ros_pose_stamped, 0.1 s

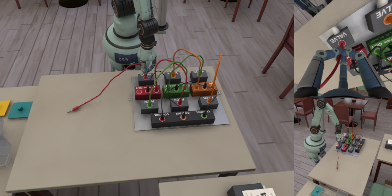R 271 132 104, 2 -1 -100, 79 61 1, 0, tips 0 -10 145, 1 2 144, -10 7 147. Base. Camera 1124 151 884, -65 -1 -76, -3 100 1
pose: {position: {x: 0.2707, y: 0.1321, z: 0.1041}, orientation: {x: 0.443, y: 0.896, z: 0.002, w: 0.011}}
gripper: {position: 0.0000}
thumb: {thumb_x: 0.0000, thumb_y: -0.0097, thumb_z: 0.1452}
index: {index_x: 0.0008, index_y: 0.0017, index_z: 0.1442}
middle: {middle_x: -0.0097, middle_y: 0.0071, middle_z: 0.1466}
base: {forward: 0.0000, left: 0.0000, turn_left: 0.000}

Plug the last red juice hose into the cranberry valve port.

pose: {position: {x: 0.2707, y: 0.1291, z: 0.1011}, orientation: {x: 0.443, y: 0.896, z: 0.003, w: 0.007}}
gripper: {position: 0.0191}
thumb: {thumb_x: 0.0000, thumb_y: -0.0197, thumb_z: 0.1462}
index: {index_x: 0.0168, index_y: 0.0098, index_z: 0.1462}
middle: {middle_x: -0.0167, middle_y: 0.0101, middle_z: 0.1466}
base: {forward: 0.0000, left: -0.0001, turn_left: 0.000}
